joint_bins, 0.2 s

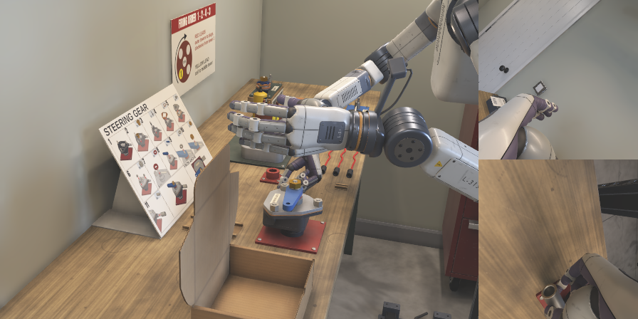R joints 37 36 -77 98 58 -54 -148, 447 -46 63, 57 57 -59, -71 -3 -71, 9, tips 16 29 124, 15 62 126, 6 45 62, -10 42 56, -22 42 51. L joints -33 18 49 135 54 -24 75, 400 466 458, 91 -40 3, -40 -91 -9, 96, tips 15 12 123, 21 -106 124, 4 -106 125, -13 -107 122, -28 -104 102. Torso joints 928. Base. Camera 199 1282 725, 25 -88 -39, -96 -29 2

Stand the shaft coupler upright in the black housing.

128 128 128 128 128 128 128 0 127 110 134 125 146 134 128 127 128 128 127 129 128 128 128 128 128 128 128 128 128 128 255 128 128 128 128 128 128 128 128 128 128 128 128 128 128 128 128 128 128 128
